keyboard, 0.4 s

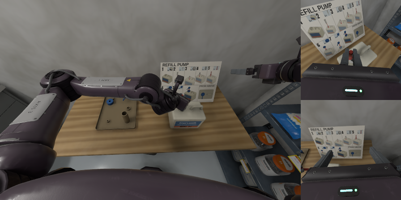R 419 271 380, -10 57 81, 99 0 12, 110. L 158 396 338, 55 55 62, 75 0 -66, 11. Base. Camera 1512, 0 78 62, 100 0 0

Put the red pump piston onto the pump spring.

R> a1 L> d11 f13 s7 x4
